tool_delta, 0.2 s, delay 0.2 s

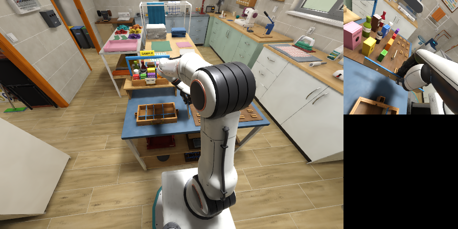R 112 546 578, 2 100 0, 100 -2 0, 0, tips 20 56 176, 30 75 178, 13 75 177, -14 61 80, -31 60 73. Base. Camera 686, 0 76 65, 100 0 0

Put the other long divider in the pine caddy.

R500471500501501466500t506540481i498479490m495482490r500500500l501500500 B500500500
